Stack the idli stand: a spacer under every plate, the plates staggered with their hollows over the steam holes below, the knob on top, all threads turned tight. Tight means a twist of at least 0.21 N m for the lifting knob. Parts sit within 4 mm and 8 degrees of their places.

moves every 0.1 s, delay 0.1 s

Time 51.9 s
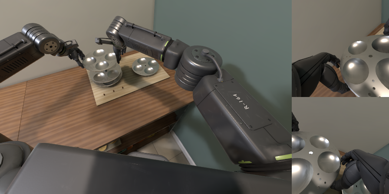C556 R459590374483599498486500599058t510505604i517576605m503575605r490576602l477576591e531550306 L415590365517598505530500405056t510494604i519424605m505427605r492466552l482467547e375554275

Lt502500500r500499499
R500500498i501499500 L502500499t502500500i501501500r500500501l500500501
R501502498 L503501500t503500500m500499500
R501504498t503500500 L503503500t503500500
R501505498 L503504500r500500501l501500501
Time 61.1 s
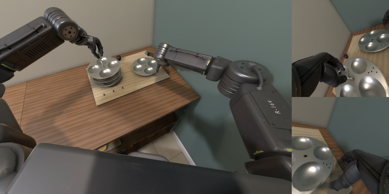C556 R519614382485598509552500585059t513504605i518575605m503576605r490576602l477577591e568560306 L437584370500600500482500402012t513473604i520450605m505447605r491464547l482465543e384554291

L501502499
L501505499
L501508498
L501509498
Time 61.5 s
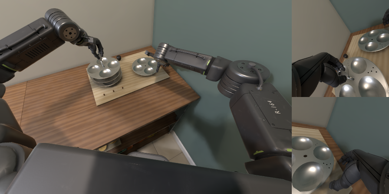C556 R519614382485598509552500585059t513504605i518575605m503576605r490576602l477577591e569560306 L437585370500600500482500402011t512473604i520451605m505447605r491464547l482465543e384554290

L501511498
L501513499
L501517499
L501521499
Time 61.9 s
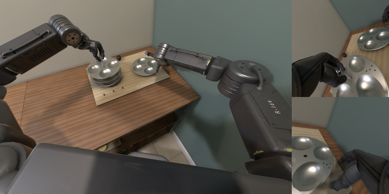C556 R519614382485598509552500585059t513504605i518575605m503576605r490576602l477577591e568560306 L437589370500600500482500402011t512473604i520451605m505447605r491464547l482465543e384555290

L501522499
L501519499
L500513499
hold
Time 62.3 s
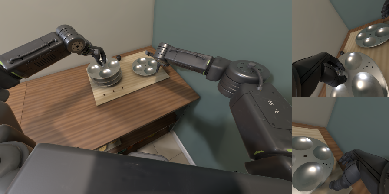C556 R519614382485598509552500585059t513504605i518575605m503576605r490576602l477577591e568560306 L437596370500600500482500402011t512474604i520451605m505448605r491464547l482465543e383557290

hold
hold
hold
L501499499t500495499i500502500m500504499
L501498499t499500500i500501500m500501500
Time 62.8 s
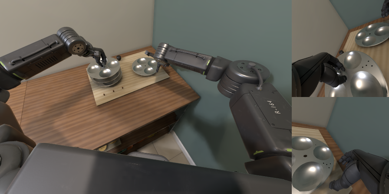C556 R519614383485598509552500585059t513504605i518575605m503576605r490576602l477577591e568560306 L437597370500600500482500402011t512473604i520451605m505448605r491464547l482465543e383558289

L501497499t500501500i500499500m500499500
L501495499t500501500i500498500m500498500
L501488499t500502500i500497500m500497500
L502480500t500502500i500497500m500497500
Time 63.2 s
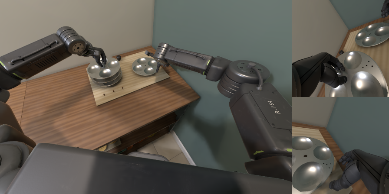C556 R519614382485598509552500585059t513504605i518575605m503576605r490576602l477577591e568560306 L437596370500600500482500402015t512476604i520450605m505446605r491464547l482465543e383558289

L508472506500501499500t500508500i500489500m500492500r500501503l500501503e508490512
L516468515500502498500t500514500i500484500m500487500
L528476528499504497500t500518500i500481500m500483500r500502506l500502505
L538488539498506495500t500514500i500485500m500486500r500500503l500500503
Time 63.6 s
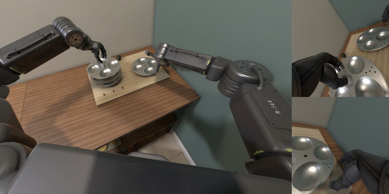C556 R519614382485598509552500585059t513504605i518575605m503576605r490576602l477577591e569560306 L439588372501600500482500402031t512483604i520440605m505438605r491465549l482466545e385555292

L544502546498508494500r500500503l500500503
L546513547499508494500r500500502
L545525545499507494500
L542534542500507495500l501500501
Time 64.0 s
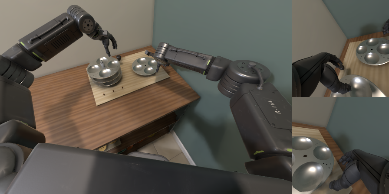C556 R519614382485598509552500585059t513504605i518575605m503576605r490576602l477577591e568560305 L454588388508600496473498404059t512496604i520425605m505425605r492465554l481466548e402556308

L539541539500506495500r500500501
L536545537500506495500
L531545531500505496500l500501501
L525543525500504497500r500501501
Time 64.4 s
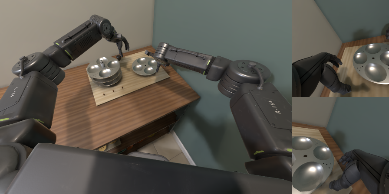C556 R519614382485598509552500585059t513504605i518575605m503576605r490576602l477577591e568560305 L465599400513599494466499406059t512497604i520425605m505424605r492466555l482466549e416561315

L517536515501502498500
L509529507
L503518502
hold
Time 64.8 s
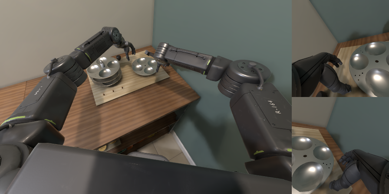C556 R519614382485598509552500585059t513504605i518575605m503576605r490576602l477577591e568560305 L472613407516599493463499407059t512497604i520425605m505424605r492467555l482467550e430567318

hold
hold
hold
hold
hold
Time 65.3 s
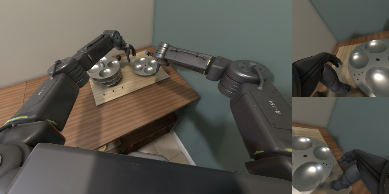C556 R519614382485598509552500585059t513504605i518575605m503576605r490576602l477577591e568560305 L472614407516599494463500407059t512497604i520425605m505424605r492467555l482467550e430567318

L500499497
hold
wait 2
R500503499 L501503497
R500507498 L501507496500501500500
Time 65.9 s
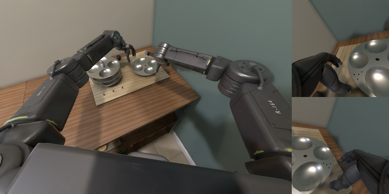C556 R519614382485598509552500585059t513504605i518575605m503576605r490576602l477577591e568560305 L472614407516599494463500407059t512497604i520425605m505424605r492467555l482467550e430567318

R499512498500501500500 L502511496
R499514499 L502513496
R498513499 L503512496
R498511500 L504510496500500499500
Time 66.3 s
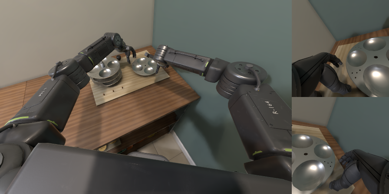C556 R519617382485598509553500585059t513504605i518575605m503576605r490576602l477577591e567562305 L472617406516599493462500407059t512497604i520425605m505424605r492467555l482467550e430569318

R497507500 L504506496
R496504501e491500502 L505504495
R495501501 L505501495
R495500502 L505500495e502498501
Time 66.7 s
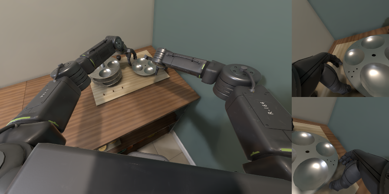C556 R517620383485598509553500585059t513504605i518575605m503576605r490576602l477577591e565563306 L474620406517598493462500407059t512497604i520425605m505424605r492467555l482467550e430571317

R495500502 L506500496
R496500501 L506500496m501500500
R497499500
L503498496
